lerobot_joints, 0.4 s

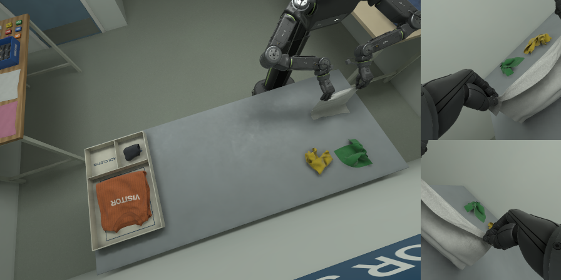R joints 68 50 -95 124 12 -69 86, 507 -123 172, 29 3 -96, 95 11 29, 0, tips 11 39 103, 18 36 103, 2 47 108, -10 39 103, -24 40 92. L joints 69 41 -95 124 12 -79 91, 500 85 174, 28 -2 -96, -96 5 -28, 0, tips 12 -34 104, 18 -43 106, 3 -42 105, -11 -38 102, -23 -40 92. Torso joints 796. Base. Camera 945 -894 1187, -35 3 -93, 28 96 -7
{"right_j1.pos": 68.4, "right_j2.pos": 49.6, "right_j3.pos": -94.7, "right_j4.pos": 124.4, "right_j5.pos": 11.5, "right_j6.pos": -69.0, "right_j7.pos": 86.0, "right_grip.pos": 0, "right_thumb_x.pos": 11.4, "right_thumb_y.pos": 39.5, "right_thumb_z.pos": 103.0, "right_index_x.pos": 17.8, "right_index_y.pos": 36.3, "right_index_z.pos": 103.4, "right_middle_x.pos": 2.4, "right_middle_y.pos": 46.6, "right_middle_z.pos": 108.0, "right_ring_x.pos": -10.4, "right_ring_y.pos": 38.6, "right_ring_z.pos": 102.6, "right_little_x.pos": -23.5, "right_little_y.pos": 40.1, "right_little_z.pos": 91.9, "left_j1.pos": 68.6, "left_j2.pos": 41.0, "left_j3.pos": -95.1, "left_j4.pos": 123.5, "left_j5.pos": 11.6, "left_j6.pos": -79.1, "left_j7.pos": 90.7, "left_grip.pos": 0, "left_thumb_x.pos": 12.2, "left_thumb_y.pos": -33.5, "left_thumb_z.pos": 104.3, "left_index_x.pos": 18.2, "left_index_y.pos": -43.0, "left_index_z.pos": 105.8, "left_middle_x.pos": 2.8, "left_middle_y.pos": -42.2, "left_middle_z.pos": 105.2, "left_ring_x.pos": -10.8, "left_ring_y.pos": -37.7, "left_ring_z.pos": 101.7, "left_little_x.pos": -23.5, "left_little_y.pos": -39.9, "left_little_z.pos": 91.8, "t1.pos": 796.3, "forward.pos": 0.0, "left.pos": 0.0, "turn_left.pos": 0.0}

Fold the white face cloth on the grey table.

{"right_j1.pos": 66.4, "right_j2.pos": 50.0, "right_j3.pos": -97.4, "right_j4.pos": 126.4, "right_j5.pos": 11.2, "right_j6.pos": -70.5, "right_j7.pos": 87.5, "right_grip.pos": 0, "right_thumb_x.pos": 19.2, "right_thumb_y.pos": 76.2, "right_thumb_z.pos": 75.8, "right_index_x.pos": 13.7, "right_index_y.pos": 16.3, "right_index_z.pos": 90.4, "right_middle_x.pos": 4.8, "right_middle_y.pos": 27.5, "right_middle_z.pos": 96.9, "right_ring_x.pos": -10.4, "right_ring_y.pos": 38.5, "right_ring_z.pos": 102.6, "right_little_x.pos": -23.5, "right_little_y.pos": 40.0, "right_little_z.pos": 91.9, "left_j1.pos": 65.4, "left_j2.pos": 40.9, "left_j3.pos": -96.7, "left_j4.pos": 125.1, "left_j5.pos": 11.4, "left_j6.pos": -80.6, "left_j7.pos": 92.0, "left_grip.pos": 0, "left_thumb_x.pos": 19.9, "left_thumb_y.pos": -74.7, "left_thumb_z.pos": 75.1, "left_index_x.pos": 14.5, "left_index_y.pos": -17.1, "left_index_z.pos": 90.8, "left_middle_x.pos": 4.1, "left_middle_y.pos": -30.1, "left_middle_z.pos": 97.4, "left_ring_x.pos": -10.8, "left_ring_y.pos": -37.6, "left_ring_z.pos": 101.7, "left_little_x.pos": -23.4, "left_little_y.pos": -39.9, "left_little_z.pos": 91.8, "t1.pos": 795.8, "forward.pos": 0.0, "left.pos": 0.0, "turn_left.pos": 0.0}
